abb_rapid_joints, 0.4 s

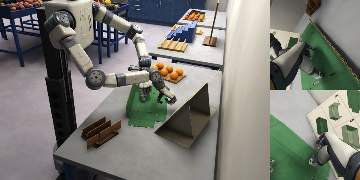R joints 42 18 -47 69 29 -60 22, 657 -119 882, -7 -2 -100, 97 23 -7, 25, tips 17 19 107, 16 74 107, 6 43 74, -10 40 66, -21 39 59. L joints 61 23 -96 83 70 -31 -28, 516 -34 864, 22 0 -98, -5 100 -1, 70, tips 14 13 122, 15 -102 125, 6 -44 74, -10 -40 66, -22 -39 60. Torso joints 828. Base. Camera 700 -1262 1624, -17 85 -50, 97 22 4
T_ROB_R: MoveAbsJ [41.8,18.0,-46.9,69.0,28.6,-60.0,22.0], vmax, fine, tool0;
T_ROB_R: g_MoveTo 24.5;
T_ROB_R: Set_thumb [16.5,19.2,106.5];
T_ROB_R: Set_index [16.5,74.2,107.5];
T_ROB_R: Set_middle [6.3,43.2,73.9];
T_ROB_R: Set_ring [-10.0,39.9,65.8];
T_ROB_R: Set_little [-21.4,39.3,59.2];
T_ROB_L: MoveAbsJ [60.8,22.7,-96.3,83.3,69.8,-31.2,-28.4], vmax, fine, tool0;
T_ROB_L: g_MoveTo 70.3;
T_ROB_L: Set_thumb [13.9,12.5,122.1];
T_ROB_L: Set_index [15.3,-101.6,124.6];
T_ROB_L: Set_middle [6.4,-43.9,74.5];
T_ROB_L: Set_ring [-10.0,-39.7,66.4];
T_ROB_L: Set_little [-21.6,-38.8,59.6];
Set_torso [827.8];
Set_base [0.0,0.0,0.0];

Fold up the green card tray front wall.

T_ROB_R: MoveAbsJ [41.4,17.4,-47.1,67.2,28.2,-58.2,21.7], vmax, fine, tool0;
T_ROB_R: Set_thumb [16.5,19.1,106.5];
T_ROB_R: Set_index [16.6,74.2,107.4];
T_ROB_R: Set_middle [6.3,43.3,73.7];
T_ROB_R: Set_ring [-10.1,40.0,65.5];
T_ROB_R: Set_little [-21.2,39.3,60.1];
T_ROB_L: MoveAbsJ [60.1,22.1,-96.8,81.4,70.1,-31.0,-29.0], vmax, fine, tool0;
T_ROB_L: g_MoveTo 55.4;
T_ROB_L: Set_thumb [19.1,8.2,123.1];
T_ROB_L: Set_index [17.0,-91.6,127.2];
T_ROB_L: Set_middle [6.4,-43.9,74.4];
T_ROB_L: Set_ring [-10.5,-39.5,66.8];
T_ROB_L: Set_little [-20.5,-38.4,59.9];
